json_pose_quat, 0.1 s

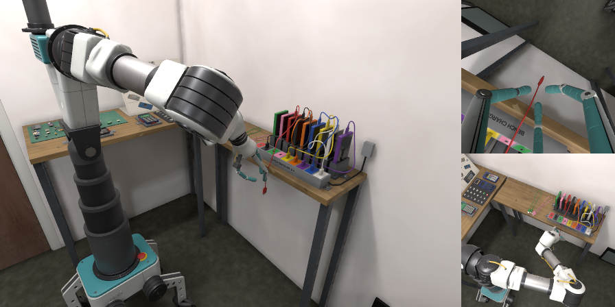R 475 -381 826, 48 -6 -87, 5 100 -5, 31, tips 0 -21 199, 19 11 200, -19 11 200. Base. Camera -151 -924 1358, 58 66 -47, 75 -66 0
{"arm": {"position": [0.475, -0.381, 0.826], "rotation": [0.249, 0.018, 0.968, -0.028], "gripper": 0.031, "thumb": [0.000, -0.021, 0.199], "index": [0.019, 0.011, 0.200], "middle": [-0.019, 0.011, 0.200]}, "base": [0.000, 0.000, 0.000]}

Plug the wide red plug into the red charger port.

{"arm": {"position": [0.483, -0.381, 0.809], "rotation": [0.269, -0.139, 0.951, -0.062], "gripper": 0.030, "thumb": [0.000, -0.022, 0.199], "index": [0.018, 0.011, 0.199]}}
